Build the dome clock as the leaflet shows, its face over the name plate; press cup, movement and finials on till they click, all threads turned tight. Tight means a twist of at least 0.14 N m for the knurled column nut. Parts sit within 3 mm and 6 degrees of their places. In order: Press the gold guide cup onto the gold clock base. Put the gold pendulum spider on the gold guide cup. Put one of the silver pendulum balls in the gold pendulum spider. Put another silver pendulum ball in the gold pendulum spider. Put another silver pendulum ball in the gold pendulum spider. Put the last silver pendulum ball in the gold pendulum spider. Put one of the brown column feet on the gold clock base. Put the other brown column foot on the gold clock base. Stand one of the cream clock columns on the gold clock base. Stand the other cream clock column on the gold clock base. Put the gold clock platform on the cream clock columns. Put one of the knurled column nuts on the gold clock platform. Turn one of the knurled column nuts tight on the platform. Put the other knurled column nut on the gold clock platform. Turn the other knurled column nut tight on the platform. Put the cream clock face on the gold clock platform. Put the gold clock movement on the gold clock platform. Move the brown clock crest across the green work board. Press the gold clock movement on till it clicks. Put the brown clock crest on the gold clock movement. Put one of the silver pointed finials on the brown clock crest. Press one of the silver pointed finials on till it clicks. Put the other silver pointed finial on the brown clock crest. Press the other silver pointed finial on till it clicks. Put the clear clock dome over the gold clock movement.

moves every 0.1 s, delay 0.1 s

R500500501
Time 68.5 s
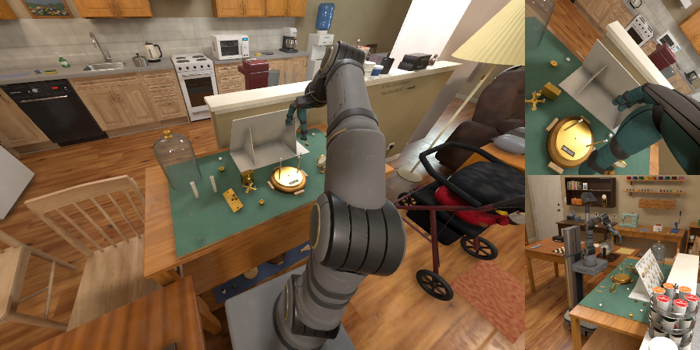C543 R526567372500600500463500593081t513490603i518589604m503590605e528550278

R500498501
R500492501e500492500
R500483501e500483500
R500473501e500475500
R500466500e500471502
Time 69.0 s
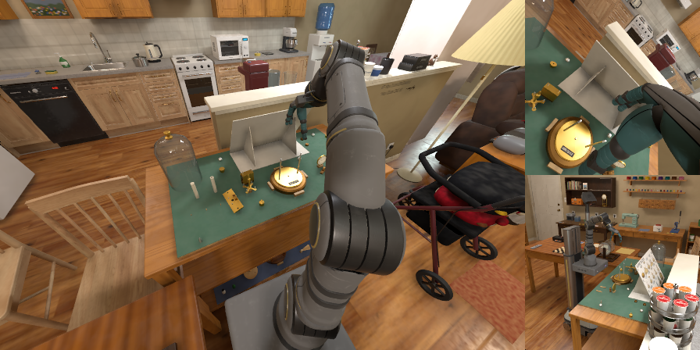C543 R526566372500600500463500593081t513490603i518589604m503590605e528550278

R500465500e500471502
R501467500e500471502
R500471501e500471501
R501472501e500471500
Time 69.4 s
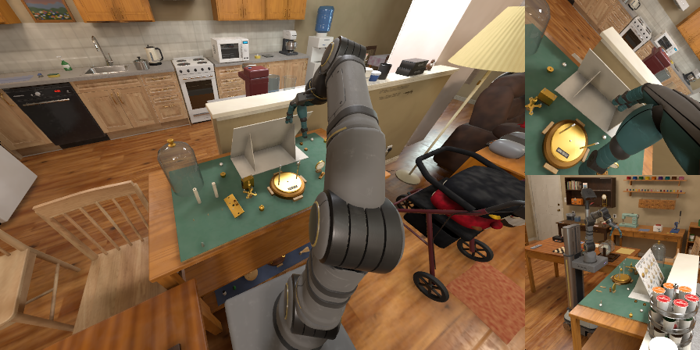C543 R526565372500600500463500593081t513490603i518589604m503590605e528550278

R500472501e500471500
R500472501e500471500
R500473501e500471499
R500479501e500472497
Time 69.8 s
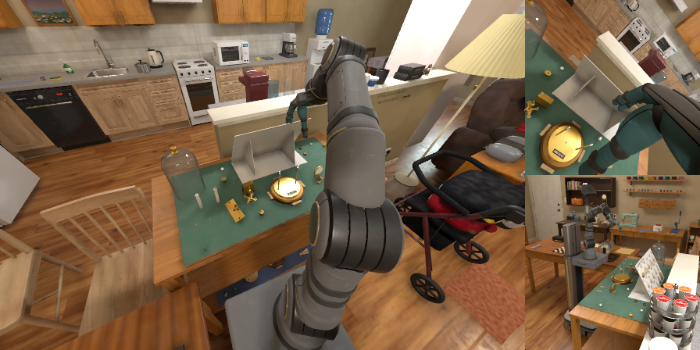C543 R526565372500600500463500593081t513490603i518589604m503590605e528550279

hold
hold
hold
hold
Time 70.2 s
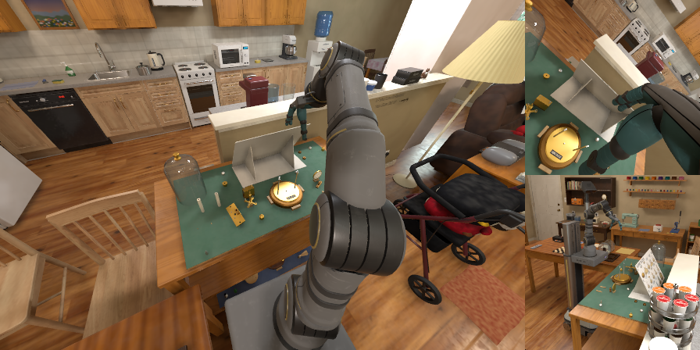C543 R526567372500600500463500593081t513490603i518589604m503590605e528550278

B500499500
B502493500
B506482500
B510468500
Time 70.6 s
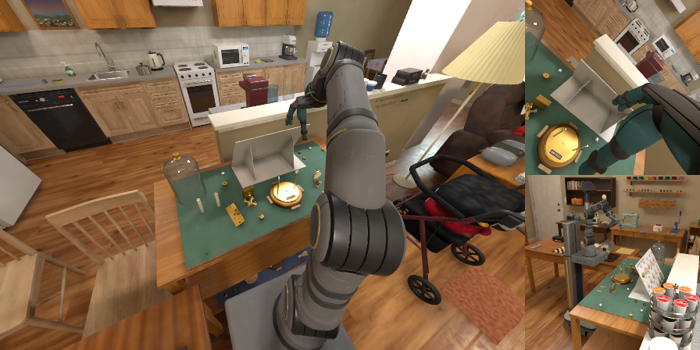C543 R527566372500600500463500593081t513490603i518589604m503590605e528549278

B513456501
B515446501
B518439501
B519434501
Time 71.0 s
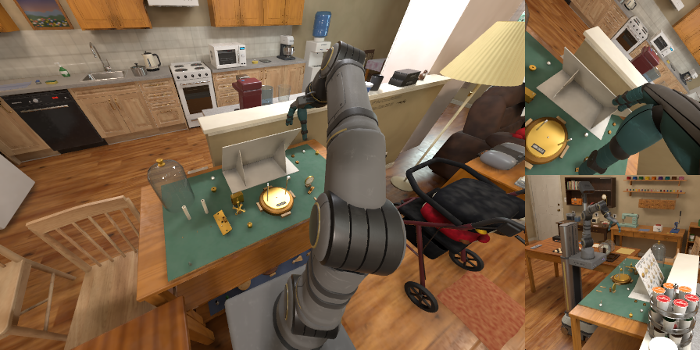C543 R527567372500600500463500593081t513490603i518589604m503590605e526550276

B520433501
B519435501
B518440501
B516447501
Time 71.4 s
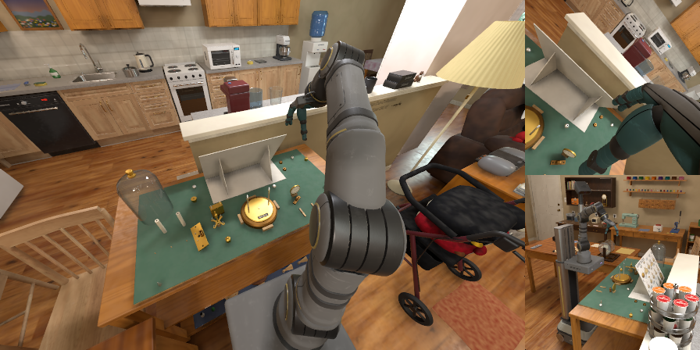C543 R526567372500600500463500593081t513490603i518589604m503590605e525550276

B513456500
B509468500
B505481500
hold
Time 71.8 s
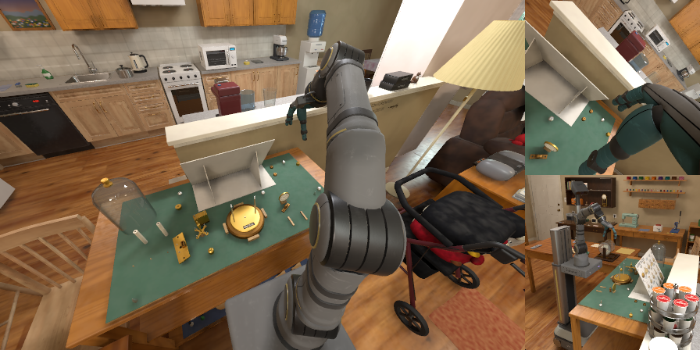C543 R526567372500600500463500593081t513490603i518589604m503590605e526550276

hold
hold
hold
hold
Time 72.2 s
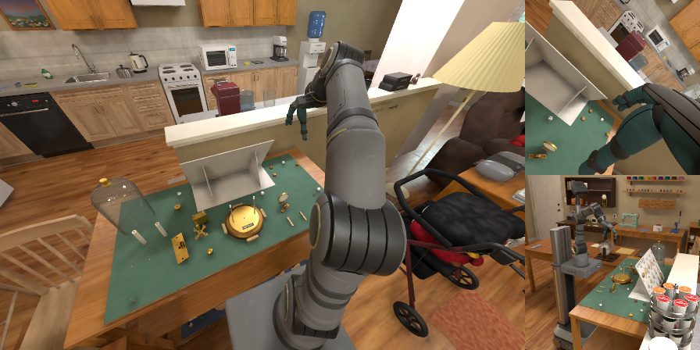C543 R526567372500600500463500593081t513490603i518589604m503590605e528550278

R492502504499503501500t500505501i500495501m500495500
R480504507497507501500t500510501i500490501m500489500
R463508513493515503500t500511501i500488501m500488500
R449510517490523505500t500512500i500489500m500488500
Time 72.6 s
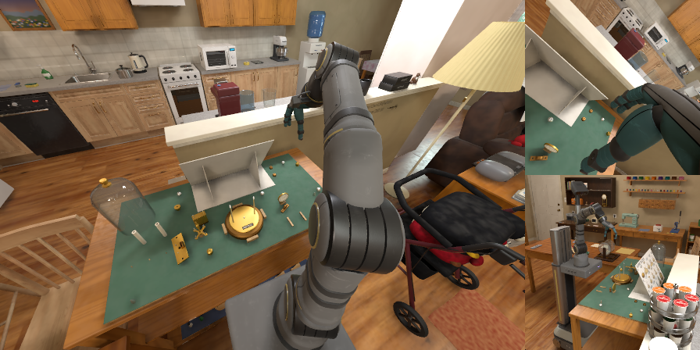C543 R523567373499600499467501594072t513497605i518581606m503582605e527550278

R440513521487531508500t500511500i500489500m500488500
R436514522486536510500t500511500i500490500m500489500
R437514522486540512500t500511500i500494500m500496500
R439514521487542514500t500501500i500499500m500499500
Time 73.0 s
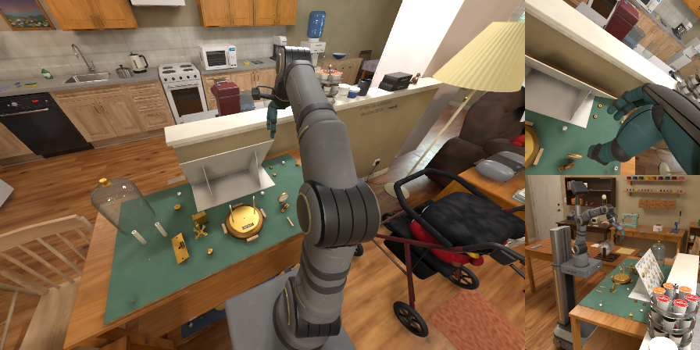C543 R505571379489598486497513599046t513510605i518568606m503568605e525551286

R442513519489542516500t500501500i500497500m500498500
R443513518491542518500t501516497i500487498m500492499
R443514517493542519500t500501500i500499500m500498500
R442515517494542520500
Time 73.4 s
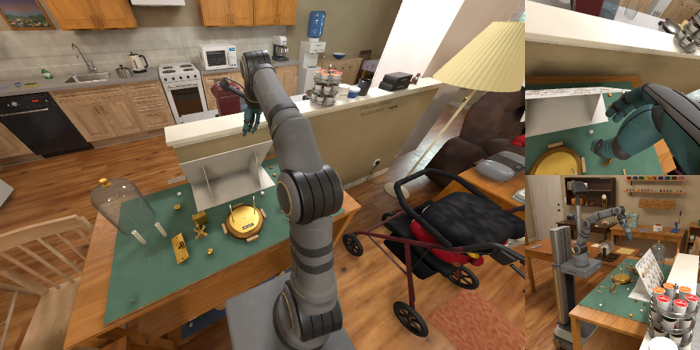C543 R486575385466593485537528589030t513519604i518560605m503564605e519555298

R440517517496542520500
R438521517498541520500i500502500
R439527516500538518500t500499500
R444533515502533516500
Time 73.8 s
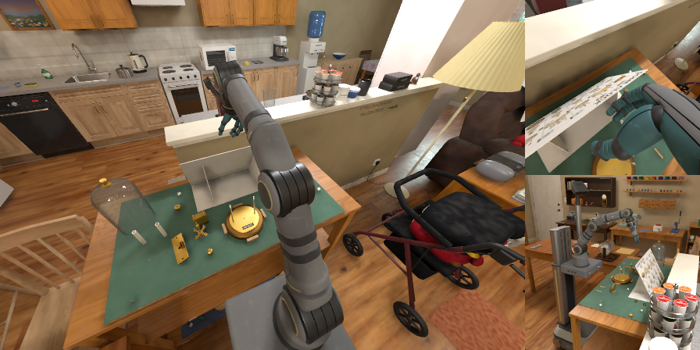C543 R467580390444583501564542564040t513513605i518565606m503566605e511561305

R458534511502523511500
R473531507502514507500
R488521504
R496512502
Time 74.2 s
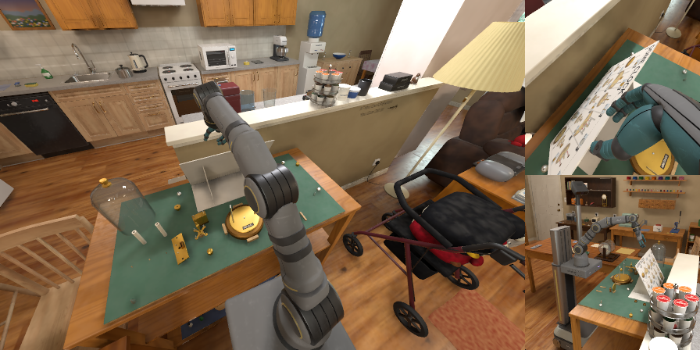C543 R453590394437576518573549548040t513513605i518565605m503566605e505564307

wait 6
R501499501
hold
hold
hold
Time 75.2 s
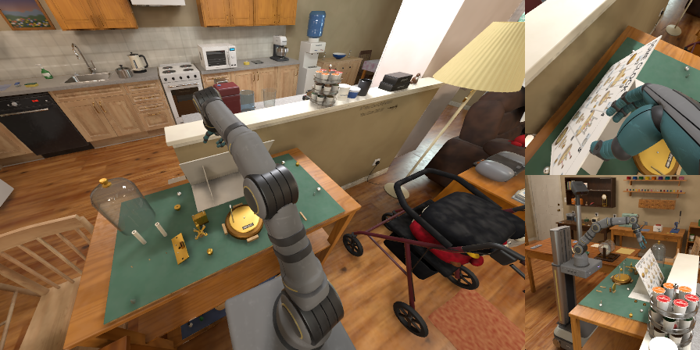C543 R452592395437575519573550547040t513513605i518565605m503566605e505564307

R496499494500497499500m500499500
R489499485499493497500
R477499472499485494500
R467498462498476491500
R461498455499468488500
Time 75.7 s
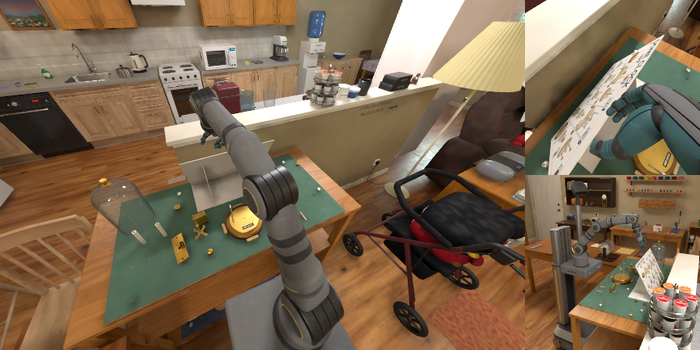C543 R450592391437577514571548551040t513513605i518565605m503565605e504563305

R458498453500463486500
R457500454501460485500
R457502457503459484500
R457506462505458485500
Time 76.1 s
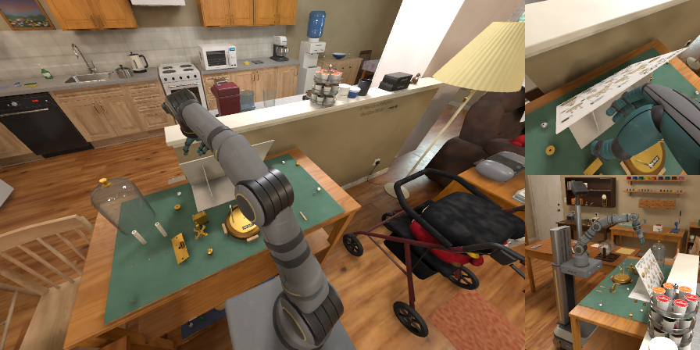C543 R437592376447585493554540574039t513513605i518565605m503565605e501563302

R456511467507458485500
R456518476508458486500
R455525485509458487500
R458532497511458489500
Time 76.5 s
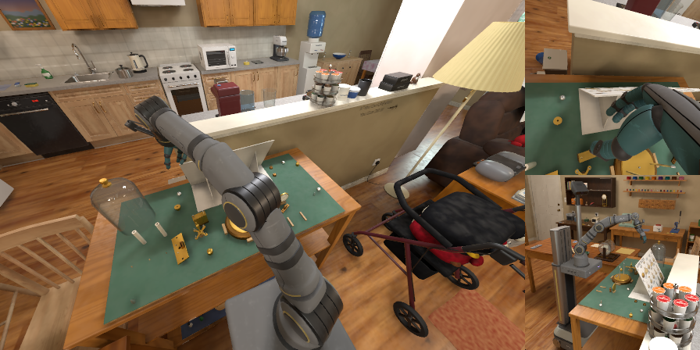C543 R424595365469593480521528594039t513513605i518565605m503565605e495566301

R461538508512458490500
R465542517514458492500
R467546524515459493500
R470552526515460496500
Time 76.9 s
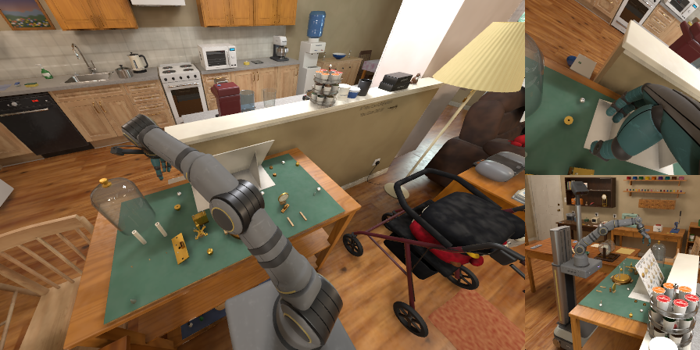C543 R412606365490598482480516597039t513513605i518565605m503565605e488574305

R474558526514463497500
R480564521512469499500
R486567515509477500500
R493570509
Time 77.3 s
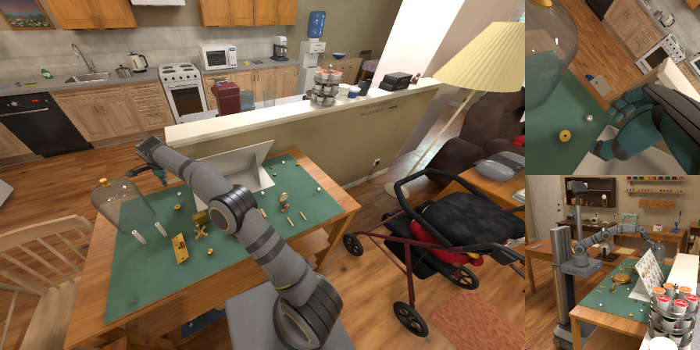C543 R403624372500600495443504582039t513513605i518565605m503565605e485582310

R498571505
R501571502
R502568501
R501557500
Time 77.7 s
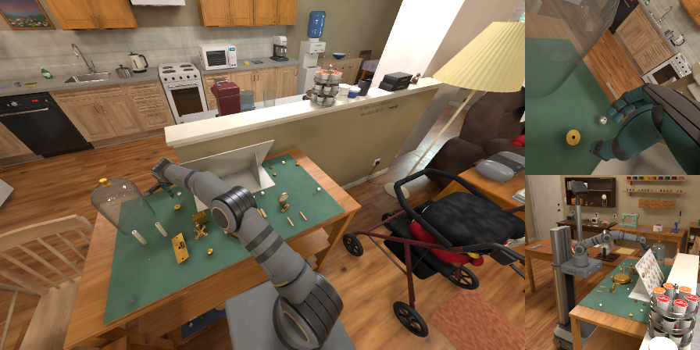C543 R401645375500600500434500575039t513513605i518565605m503565605e484586312

R501544500
R501526500
hold
hold
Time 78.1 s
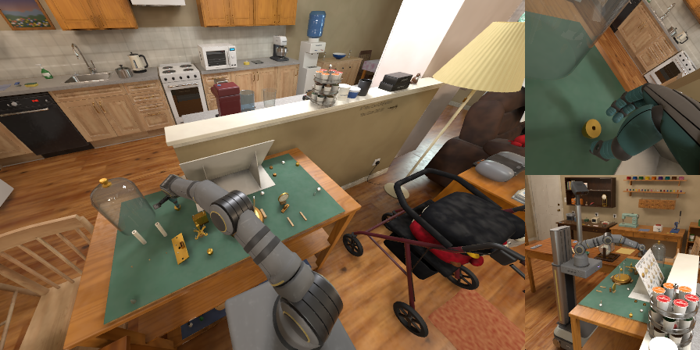C543 R401661375500600500434500575039t513513605i518565605m503565605e482592314

hold
hold
hold
R498504503
R496510504
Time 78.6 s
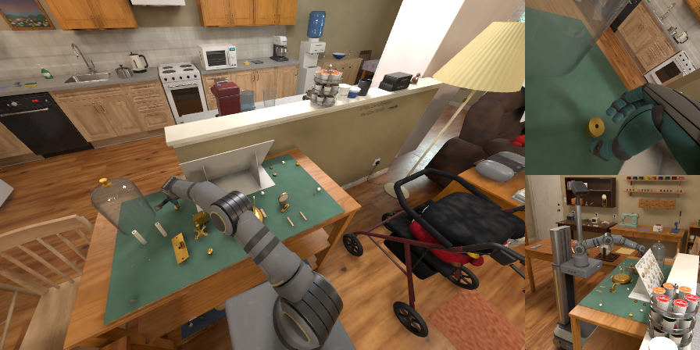C543 R402663375500600500434500575039t513513605i518565605m503565605e482592314

R495516505
R495518505t500503500i500497500m500497500
R497517504i500498500m500499500
R498513503t500508499i500495499m500498499
